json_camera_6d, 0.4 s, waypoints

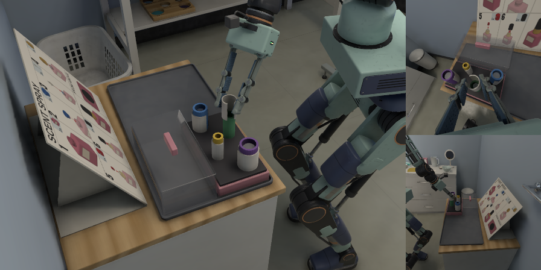R 62 -76 1029, -32 93 21, -82 -38 43, 34. Camera 803, -3 -72 -69
{"arm": {"position": [0.062, -0.076, 1.029], "rotation": [-0.473, 0.034, -0.881, -0.822, -0.376, 0.427], "gripper": 0.034}}

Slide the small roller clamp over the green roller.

{"arm": {"position": [0.062, -0.059, 1.045], "rotation": [-0.473, 0.034, -0.881, -0.822, -0.376, 0.427], "gripper": 0.031}}
